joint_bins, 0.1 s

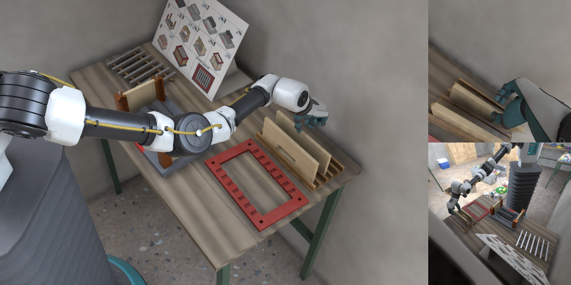R joints 29 48 44 31 -50 16, 440 -724 131, 0 0 -100, 71 -70 0, 23, tips 16 27 125, 24 66 125, 7 66 125, -10 40 66, -21 39 60. Torso joints 450. Base. Camera -472 -601 1071, 65 11 -76, 16 -99 0

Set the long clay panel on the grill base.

128 127 126 128 130 128 62 128 128 128 128 128 128 128 128 128 128 128 128 128 128 128 128 128 128 128
